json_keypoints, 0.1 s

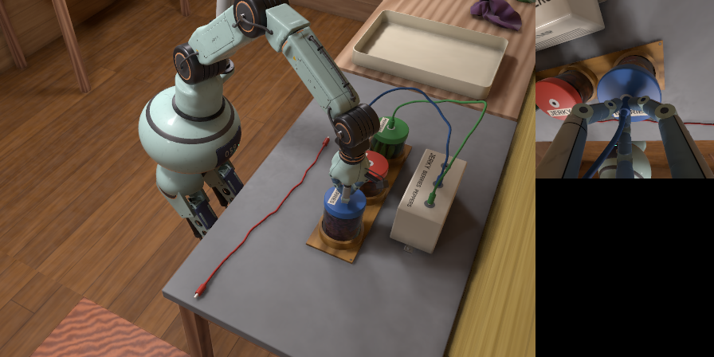R 522 -175 157, -4 16 -99, -68 -73 -9, 9, tips 0 -12 146, 12 7 147, -10 6 146. Base. Camera 775 -1044 1106, -34 61 -71, 88 48 0
{"arm": {"points": [526.7, -193.6, 275.6, 531.5, -164.5, 158.4, 511.7, -185.4, 155.9], "thumb": [0.0, -12.0, 145.7], "index": [11.9, 7.0, 146.6], "middle": [-9.9, 5.9, 146.0]}, "base": [0.0, 0.0, 0.000]}

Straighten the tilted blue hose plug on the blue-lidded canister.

{"arm": {"points": [526.9, -197.9, 273.2, 537.7, -160.0, 157.5, 505.7, -193.9, 152.9], "thumb": [0.0, 13.7, 128.8], "index": [-22.0, -12.8, 118.4], "middle": [22.7, -12.0, 118.1]}}
